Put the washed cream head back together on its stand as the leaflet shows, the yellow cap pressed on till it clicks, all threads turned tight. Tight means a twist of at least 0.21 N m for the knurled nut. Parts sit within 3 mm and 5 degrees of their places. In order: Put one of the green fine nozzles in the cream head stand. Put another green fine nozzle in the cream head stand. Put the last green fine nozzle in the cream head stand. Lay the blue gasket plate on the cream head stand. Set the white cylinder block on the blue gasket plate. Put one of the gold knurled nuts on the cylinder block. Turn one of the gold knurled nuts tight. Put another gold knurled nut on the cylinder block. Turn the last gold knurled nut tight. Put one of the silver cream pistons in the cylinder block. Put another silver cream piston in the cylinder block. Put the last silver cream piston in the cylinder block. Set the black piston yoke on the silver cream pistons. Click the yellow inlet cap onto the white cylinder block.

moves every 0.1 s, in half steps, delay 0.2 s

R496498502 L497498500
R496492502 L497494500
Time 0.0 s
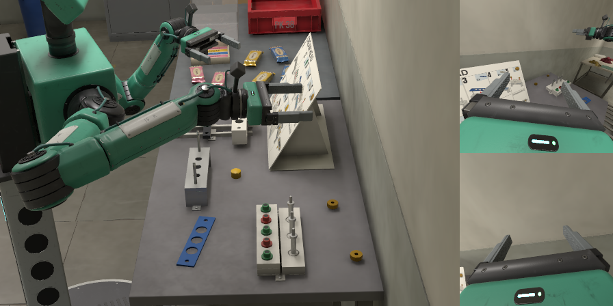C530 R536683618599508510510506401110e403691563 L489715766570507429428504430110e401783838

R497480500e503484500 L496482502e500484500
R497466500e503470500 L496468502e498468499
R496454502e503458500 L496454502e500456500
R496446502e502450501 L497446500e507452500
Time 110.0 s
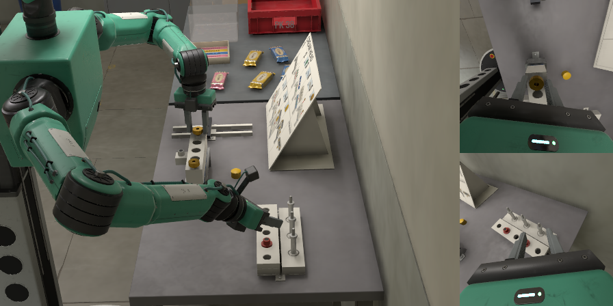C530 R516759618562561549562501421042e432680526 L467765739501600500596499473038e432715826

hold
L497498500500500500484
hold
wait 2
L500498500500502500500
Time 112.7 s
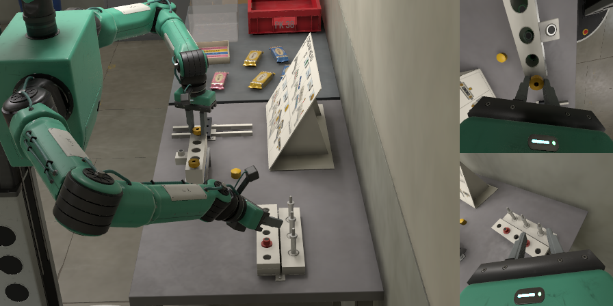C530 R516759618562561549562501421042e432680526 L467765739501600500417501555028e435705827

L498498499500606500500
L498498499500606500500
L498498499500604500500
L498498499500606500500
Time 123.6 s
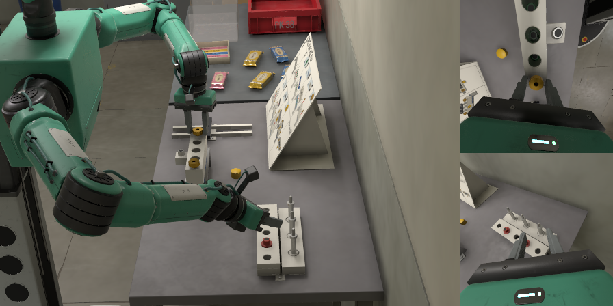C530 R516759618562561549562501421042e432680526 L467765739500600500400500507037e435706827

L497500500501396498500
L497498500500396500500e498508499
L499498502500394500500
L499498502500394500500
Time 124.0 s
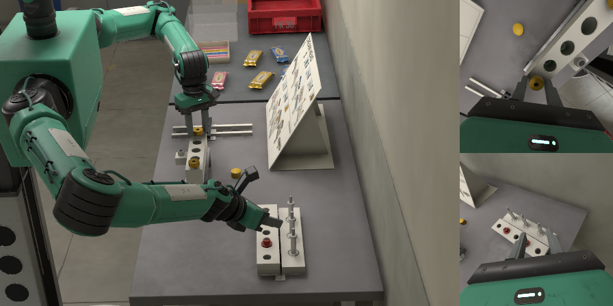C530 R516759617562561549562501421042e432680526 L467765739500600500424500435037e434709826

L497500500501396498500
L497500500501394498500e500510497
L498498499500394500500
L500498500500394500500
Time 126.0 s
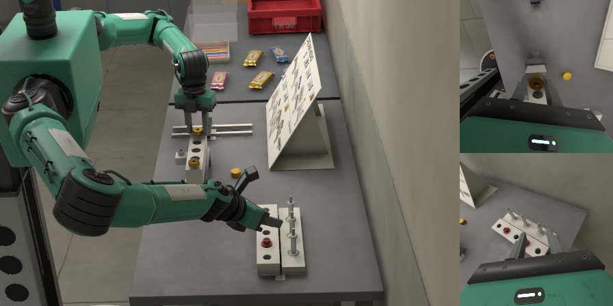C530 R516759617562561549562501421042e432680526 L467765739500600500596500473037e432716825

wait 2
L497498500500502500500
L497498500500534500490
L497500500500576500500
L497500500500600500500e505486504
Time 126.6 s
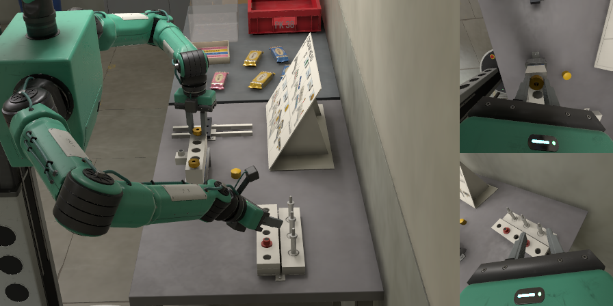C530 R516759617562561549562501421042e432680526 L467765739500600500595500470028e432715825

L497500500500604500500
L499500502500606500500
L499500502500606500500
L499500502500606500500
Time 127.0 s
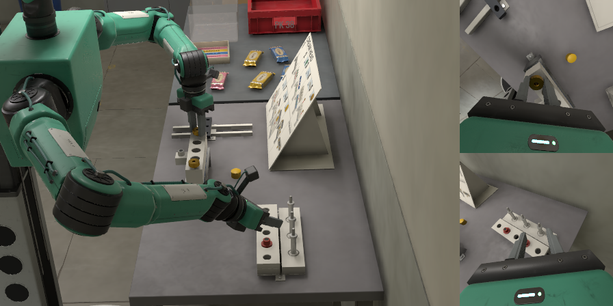C530 R515759617562561549562501421042e432680526 L467765739501600500553500415028e433713826

L499500502500606500500e506484502
L499500502500606500500
L497500500500606500500
L497500500500606500500
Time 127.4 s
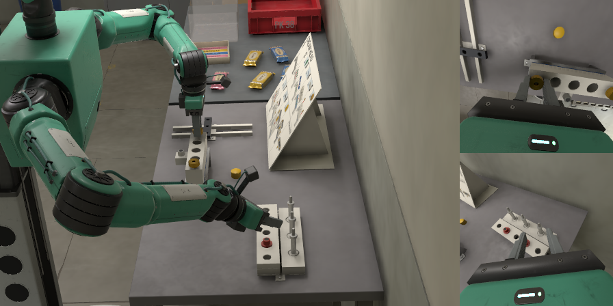C530 R515759617562561549562501421042e432680526 L467765739501600500478500402028e434710826

L497498500500604500500
L497498500500606500500
L497498500500606500500e507488497
L497500500502606501500
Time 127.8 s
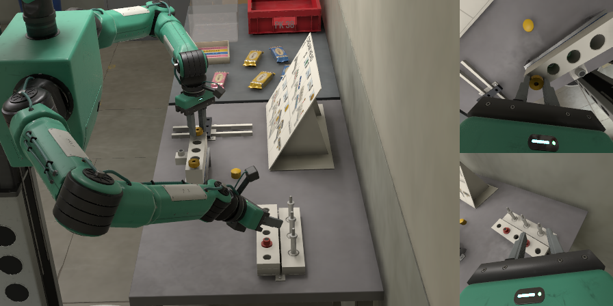C530 R516759618562561549562501421042e432680526 L467765739501600500416501445028e434708827

L497500500502606501500
L497500500500606500500
L497500500500606500500
L497498500500606500500e506488499
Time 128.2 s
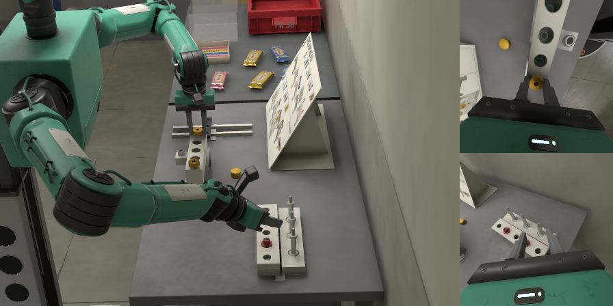C530 R516759617562561549562501421042e432680526 L467765739501600500402501520028e435706827

L497498500500604500500
L497498500500606500500
L497498500500606500500
L497498500500604500500e507488497
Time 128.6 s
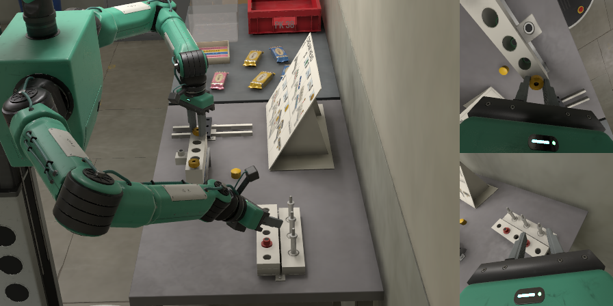C530 R516759617562561549562501421042e432680526 L467765739501600500444501583028e436704827

L497498500502606501500
L497498500502606501500
L497498500500606500500
L497498500500606500500
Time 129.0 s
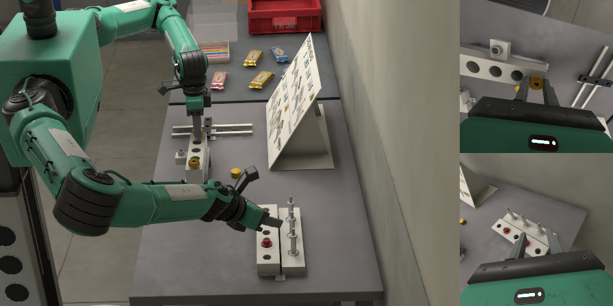C530 R516759618562561549562501421042e432680526 L467765739501600500518500598028e436702827

L497498500500602500500e507488497
L497498500500570500500
L497498500500530500500
hold
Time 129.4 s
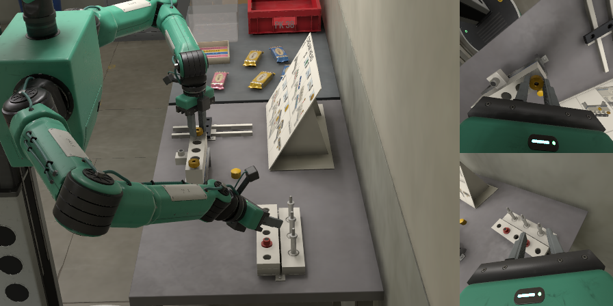C530 R516759617562561549562501421042e432680526 L467765739501600499579500561028e437700827

hold
L497498500500500500510
L497498500500500500509
hold
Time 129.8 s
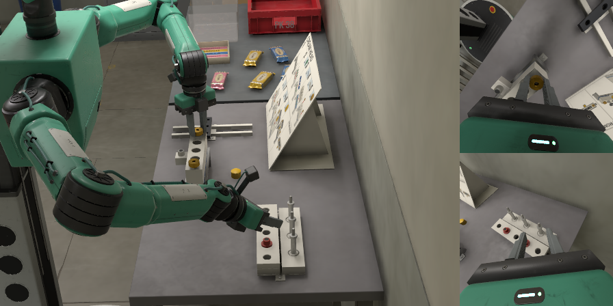C530 R516759617562561549562501421042e432680526 L467765739501600499583500556028e437700827

hold
L499500502500484500500
L499500502500444500500
L497498500500410500500
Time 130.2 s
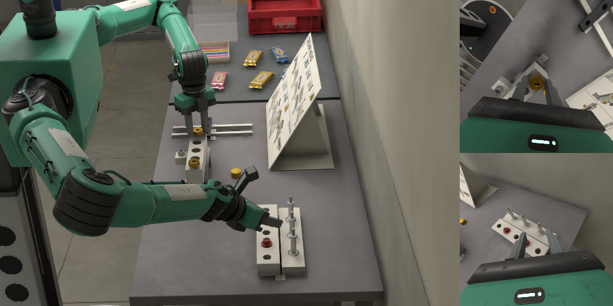C530 R515759618562561549562501421042e432680526 L467765739501600499583500557037e437700827

L498498499500396500500
L498500499500394500500
L500500500500394500500e501504498
L497498500500392500500
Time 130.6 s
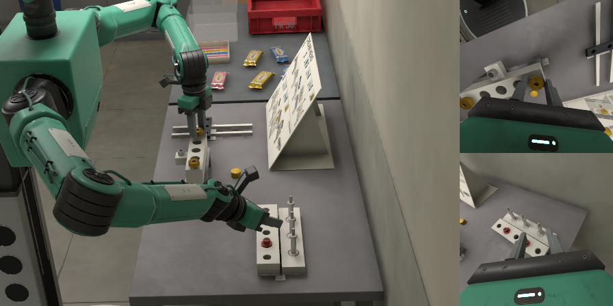C530 R515759618562561549562501421042e432680526 L467765739500600500532500595037e436703827

L497498500500394500500
L497498500500396500500
L499498502500394500500
L500498500501394498500
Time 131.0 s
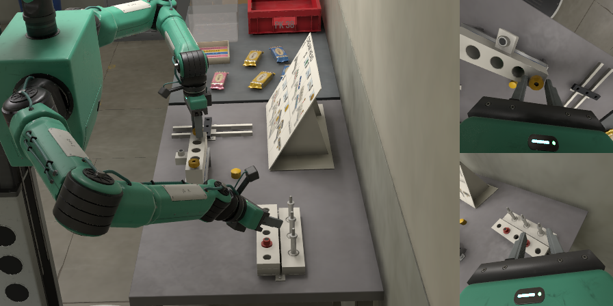C530 R515759617562561549562501421042e432680526 L467765739500600500456500590037e436704827

L497500500501394498500e501506498
L497500500500394500500
L497498500498394499500
L498498499500394500500
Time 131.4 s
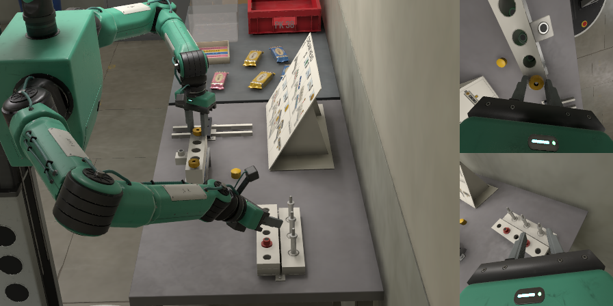C530 R516759617562561549562501421042e432680526 L467765739500600500406500533037e435706827

L497498500500394500500
L499500502500394500500
L499500502501394498500e500504500
L498498499501394498500
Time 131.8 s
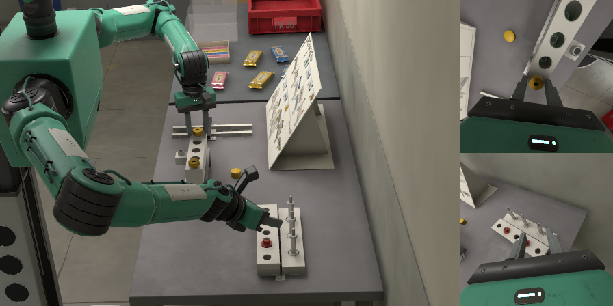C530 R516759617562561549562501421042e432680526 L467765739500600500410500457037e434709826

L498498499500394500500
L497500500500396500500
L497500500500396500500
L497498500500394500500
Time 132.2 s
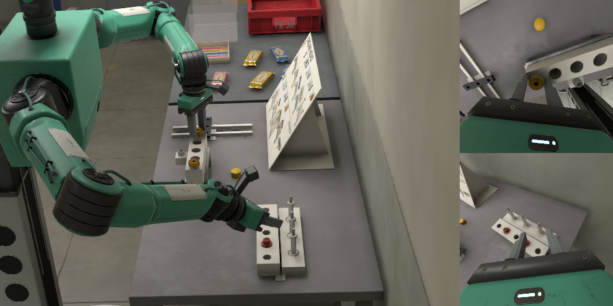C530 R516759617562561549562501421042e432680526 L467765739500600500457500410037e434710826

L499498502500392500500
L499498502501394498500e500508497
L498500499501394498500
L498500499500394500500
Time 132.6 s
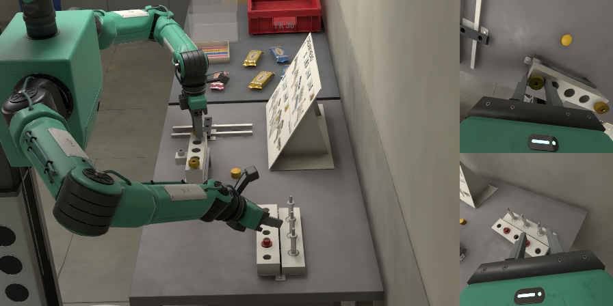C530 R516759617562561549562501421042e432680526 L467765739500600500542500409037e433713826

L497500500500394500500
L499498502500410500500
L497498500500450500500
hold
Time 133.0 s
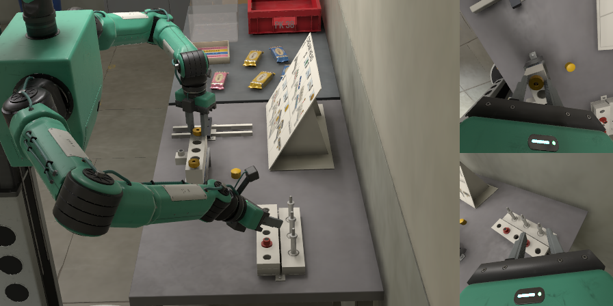C530 R516759617562561549562501421042e432680526 L467765739500600500593500464037e432716825

hold
L497500500500502500485
hold
hold
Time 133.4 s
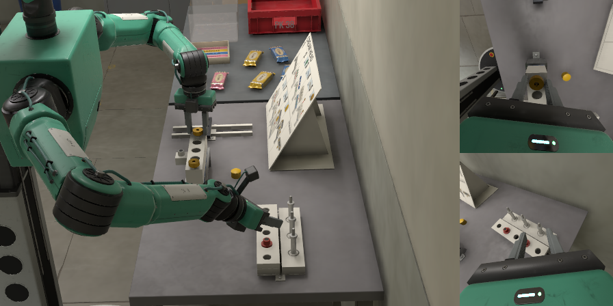C530 R516759617562561549562501421042e432680526 L467765739500600500597500477037e432716825

L497498500
L497498500500502500500e504494501
L497498500500534500500e506490502
L497498500500576500490
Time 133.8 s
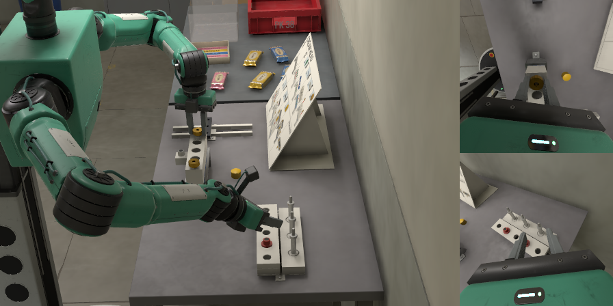C530 R516759618562561549562501421042e432680526 L467765739500600500597500476028e432716825

L497498500500598500500
L497498500500604500500
L497498500500604500500
L497498500500604500500e506484502
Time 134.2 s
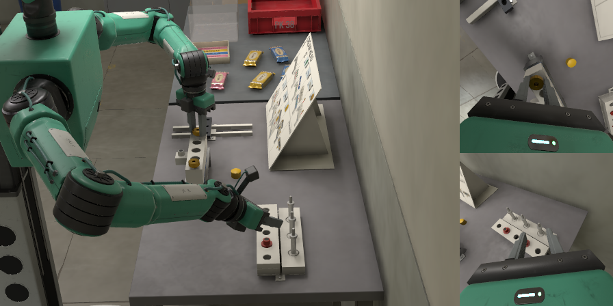C530 R516759618562561549562501421042e432680526 L467765739500600500563500423028e433714826

L497498500500606500500
L497498500500606500500
L497498500500604500500
L497498500500606500500
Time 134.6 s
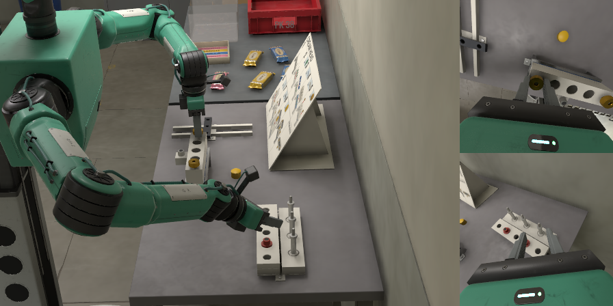C530 R516759618562561549562501421042e432680526 L467765739501600500492500400028e434711826

L497498500500604500500
L497498500500604500500e507486500
L497498500500604500500
L497498500500606500500
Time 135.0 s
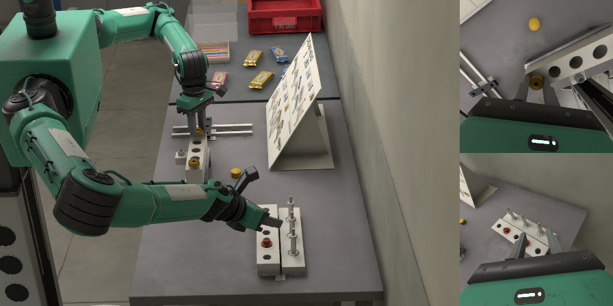C530 R516759617562561549562501421042e432680526 L467765739501600500425500434028e434709826

L497498500500604500500
L497498500500604500500
L497498500500606500500
L498498499500606500500e508486499
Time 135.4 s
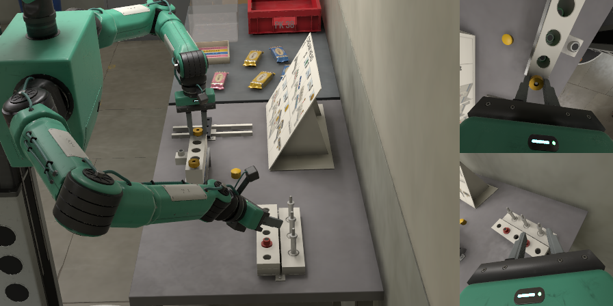C530 R516759617562561549562501421042e432680526 L467765739501600500400501505028e435707827

L498498499500604500500
L497498500500606500500
L497498500500606500500
L499498502500602500500
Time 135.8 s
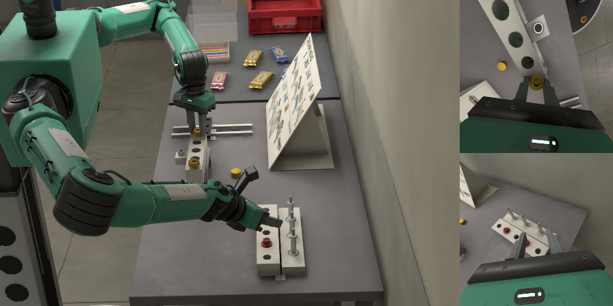C530 R515759618562561549562501421042e432680526 L467765739501600499432501573028e436705827

L499498502500574500500
L497498500501532498500
L497498500501508498500
hold
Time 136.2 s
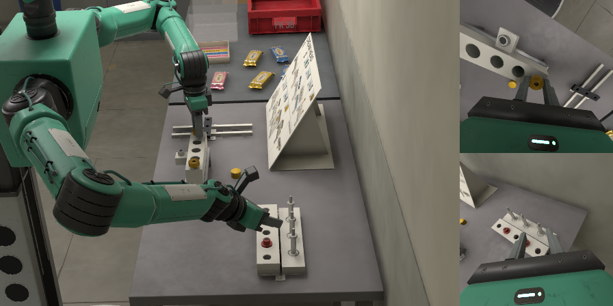C530 R516759617562561549562501421042e432680526 L467765739501600500476500597028e436704827

hold
L497498500500522500500
L497498500500542500500
L497498500500534500500
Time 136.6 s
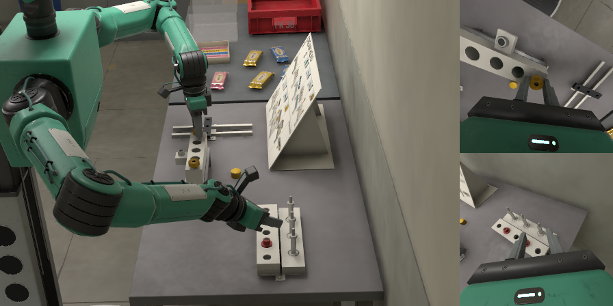C530 R516759618562561549562501421042e432680526 L467765739501600500482500598028e436704827

hold
L498498499500506500500
hold
L498498499500504500514
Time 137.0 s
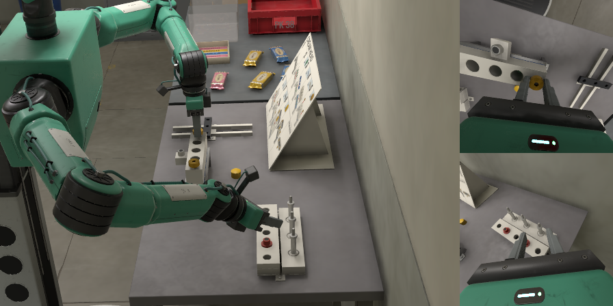C530 R516759618562561549562501421042e432680526 L467765739501600500496500600028e436703827

hold
hold
L499500502
L499496502500500500500e504494498
L498478499500496503500e510488497
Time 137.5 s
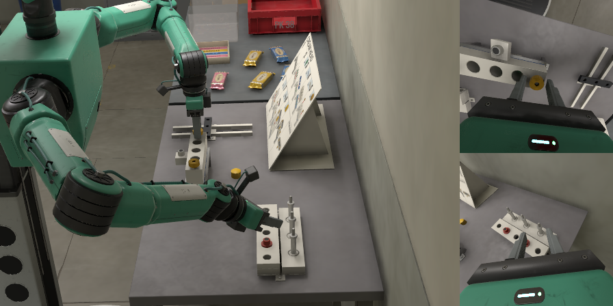C530 R516759617562561549562501421042e432680526 L467765739501600500497500600042e436703827

L503460492499490504500e517482493
L517462473499476512500e541496478
L535474451497462518500e562512458
L550488430494448525500e575520443
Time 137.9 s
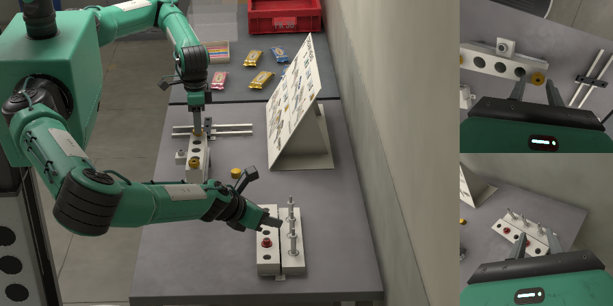C530 R515759618562561549562501421042e432680526 L468759737497600499488500599042e440701825

L558496416491438530500e574522438
L564500408486434529500
L566502405481434526500
L567504407478434524500
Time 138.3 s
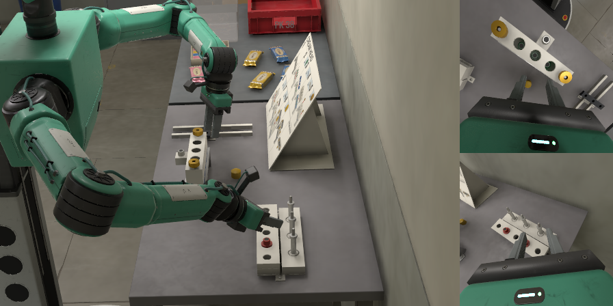C530 R516759617562561549562501421042e432680526 L481758720479597487448500585042e455706812

L569506407475432521500
L572508407472432519500
L573510405469434515500
L576510404469434509500
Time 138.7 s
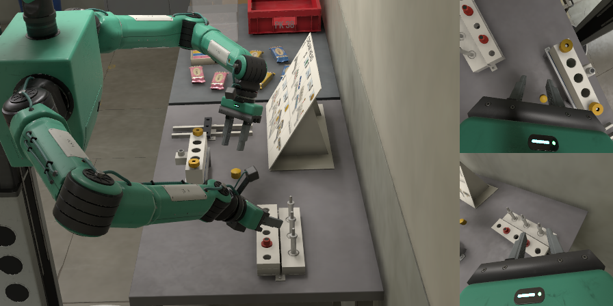C530 R515759617562561549562501421042e432680526 L496759700476588459414500551042e462714802

L578510406468432507500
L578512408466432503500e505544466
L579514411467434498500
L577520417467434494500
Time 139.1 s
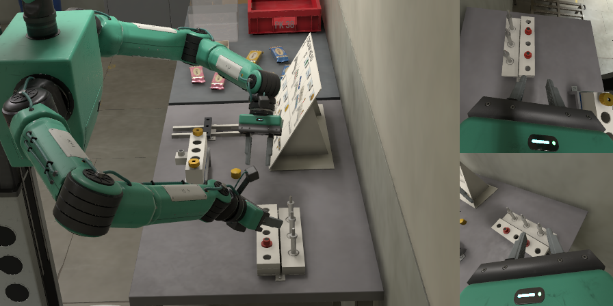C530 R516759617562561549562501421042e432680526 L513762680497574433400499504042e464723794

L568524426470440491500
L546534442479458492500
L525538461489480495500
L511536478496492495500
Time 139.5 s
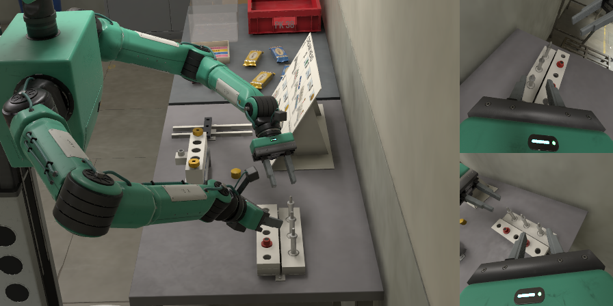C530 R516759617562561549562501421042e432680526 L528767664528559424406499465042e464734785

L504526488
L501514496
hold
hold
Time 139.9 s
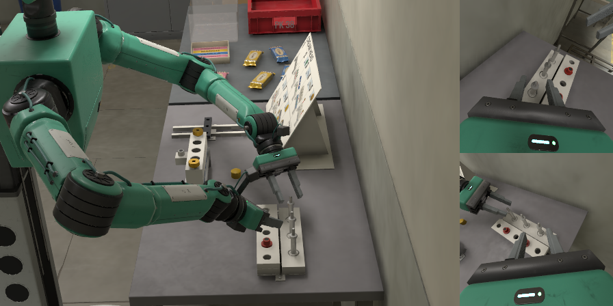C530 R516759617562561549562501421042e432680526 L530773660532557424408500461042e464738781

hold
L496498502500500500460
L497498500500500500460
L499498502500500500466
hold
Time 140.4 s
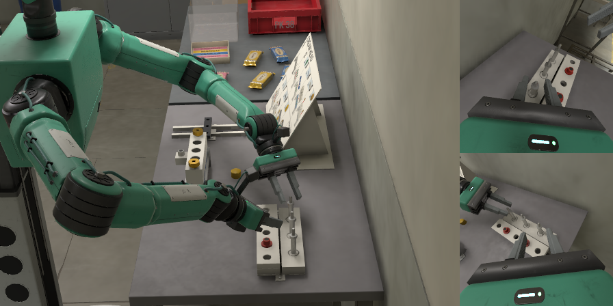C530 R516759617562561549562501421042e432680526 L530774660532558425408500461012e464738781

hold
hold
L496486502
L496468502
L493454507
